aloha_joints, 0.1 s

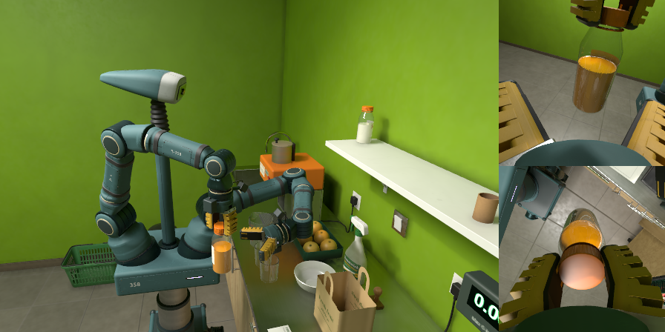R joints -55 33 -2 85 -11 79 105, 382 178 1324, -1 0 -100, 74 67 0, 38. L joints -72 -59 -81 127 7 53 88, 380 261 1253, 27 -96 -9, -96 -28 0, 87. Torso joints 224. Camera 1217 90 1808, -92 19 -33, 19 98 1
[-1.259, -1.037, -1.420, 2.212, 0.130, 0.923, 1.537, 1.00, -0.961, 0.579, -0.037, 1.481, -0.186, 1.372, 1.827, 0.44, 0.224]

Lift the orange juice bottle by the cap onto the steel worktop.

[-1.051, -1.000, -1.270, 2.210, 0.167, 0.916, 1.596, 1.00, -0.969, 0.579, -0.035, 1.435, -0.183, 1.420, 1.827, 0.33, 0.225]
